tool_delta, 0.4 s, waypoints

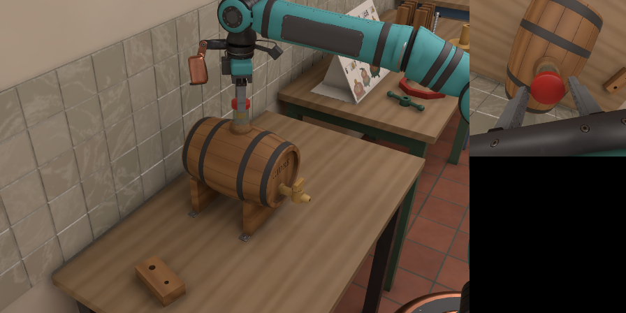R 10 570 1095, 0 100 0, 6 0 -100, 60. Camera 898, 0 56 83, 100 1 0

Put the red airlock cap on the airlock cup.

R527515435500500500524
